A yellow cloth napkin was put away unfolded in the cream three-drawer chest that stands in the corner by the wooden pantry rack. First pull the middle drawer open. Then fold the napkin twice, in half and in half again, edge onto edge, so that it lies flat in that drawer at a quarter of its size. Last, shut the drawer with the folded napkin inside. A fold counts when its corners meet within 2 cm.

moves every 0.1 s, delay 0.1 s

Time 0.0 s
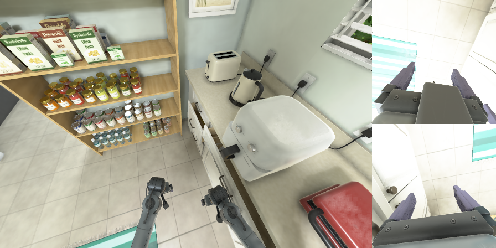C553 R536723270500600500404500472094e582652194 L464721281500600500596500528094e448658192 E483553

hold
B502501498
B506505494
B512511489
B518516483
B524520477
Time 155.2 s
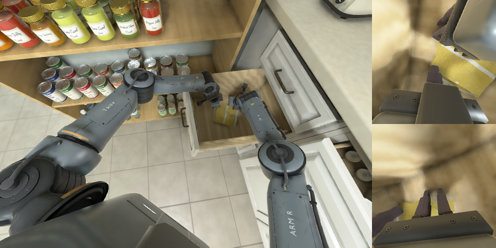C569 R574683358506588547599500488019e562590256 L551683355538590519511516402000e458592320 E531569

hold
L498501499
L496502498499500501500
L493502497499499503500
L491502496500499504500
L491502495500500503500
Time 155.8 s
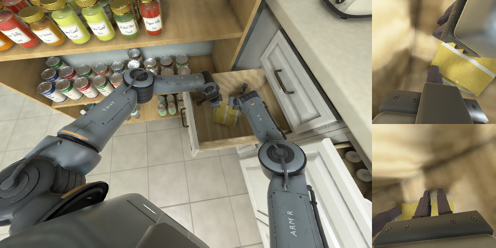C569 R574683358505588547599500488019e562590256 L549683354536591519512516402000e458592320 E531569

R499503498 L491501496499500503500
L493500497
L496500498500500502500
L497501499
L500500499
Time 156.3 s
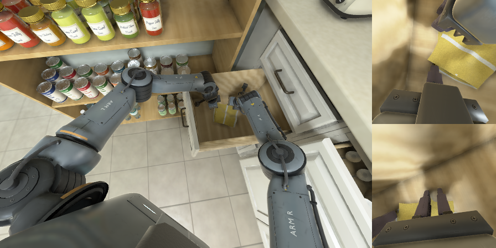C569 R574683358506588547599500488019e562590256 L545684353532593518511516402000e457591321 E531569

L499500499
hold
hold
L499495500
L498490499500499501540
L497484499499499502540
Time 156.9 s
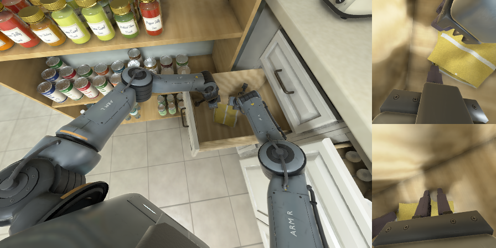C569 R574683358506588547599500488019e562590256 L545682353532593519511516402000e456590321 E531569

L497482499499500502540
L497483500500500502540
L497488499500500501538
L498494499
hold
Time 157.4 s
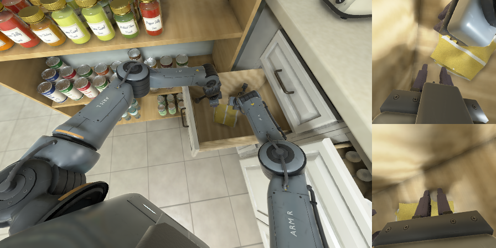C569 R574683358506588547599500488019e562590256 L544674352529594518511516402048e455586323 E531569

hold
hold
R498499498499499500500 L497498500499500502470
R496496498499497500523 L495495500499499503500
R492493499500494500500 L495494501498499503500
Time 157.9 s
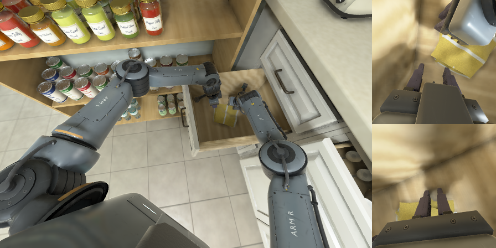C569 R573682358504588547600500491019e563589257 L542672352526595517512515402037e456585323 E531569

R488491499500491500500 L495496501498500503500e504492500
R484494499500488500500 L497497500499500502500
R482498498500486500500e507498498
R483501497500488500500e505502498
R488503498500491500500e500503499
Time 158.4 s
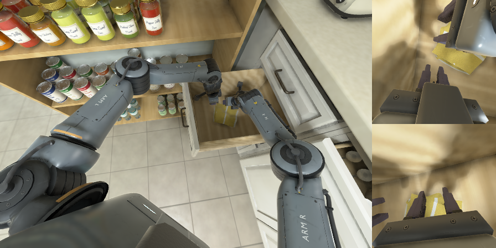C569 R564680357494588547599500513042e567586256 L541671353524596516511513402020e457583323 E531569

R494504500
R498504501
R500503500
hold
hold
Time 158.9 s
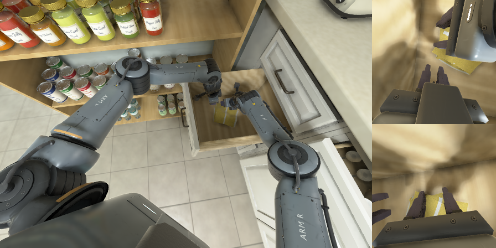C569 R564682357493588547599500516042e566587256 L541671353524596516511513402020e457583323 E531569

hold
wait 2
R500502500500499501500
R499504501500499502500
R498505501500500502500
R498504500500500502493
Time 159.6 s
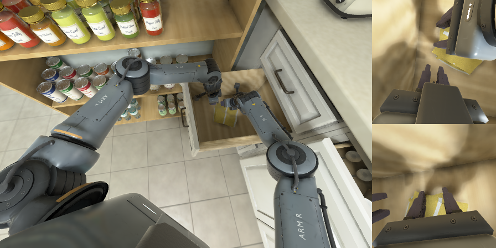C569 R563683357491588547599502516042e565589256 L541671353524596516511513402020e457583323 E531569

hold
R499503499499500501490
R498503499499500500490
R497504499500501500490
R497504498 L500500500
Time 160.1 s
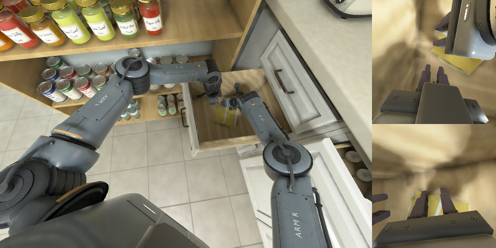C569 R563683357489588546599503516032e564589256 L541671353524596516511513402020e457583323 E531569

R496504498
R495504498
R495504497
R497504498499500499497
hold
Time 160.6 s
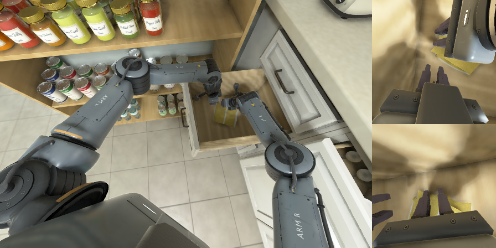C569 R561683357490588547599503516020e564589256 L541671353524596516511513402020e457583323 E531569

hold
hold
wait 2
R499498497499500500503
R501491496499501499525
R506486496499505498500
